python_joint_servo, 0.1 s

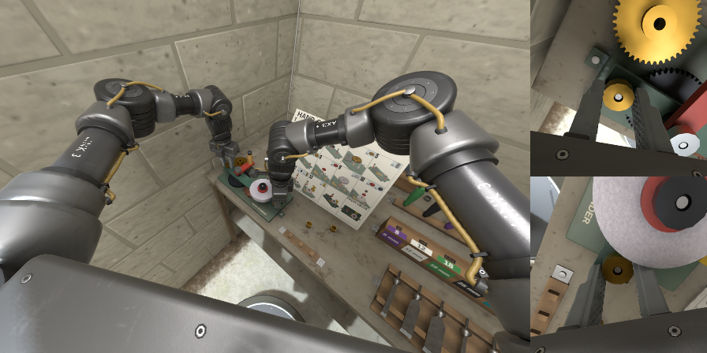R joints 101 -12 -122 84 -57 14 -94, 484 48 67, -1 0 -100, 98 20 -1, 28. L joints 93 25 -113 66 -71 11 -59, 630 292 68, 1 1 -100, -19 -98 -1, 28. Torso joints 779. Base. Camera 126 17 622, 64 14 -76, 21 -98 0
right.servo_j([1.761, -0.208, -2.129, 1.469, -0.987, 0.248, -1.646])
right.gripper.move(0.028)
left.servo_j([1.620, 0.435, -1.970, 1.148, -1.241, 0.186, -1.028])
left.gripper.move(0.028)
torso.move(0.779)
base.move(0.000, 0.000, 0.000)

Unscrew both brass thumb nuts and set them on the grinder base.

right.servo_j([1.744, -0.198, -2.103, 1.464, -1.018, 0.233, -1.524])
right.gripper.move(0.043)
left.servo_j([1.631, 0.428, -2.000, 1.145, -1.225, 0.212, -1.160])
left.gripper.move(0.043)
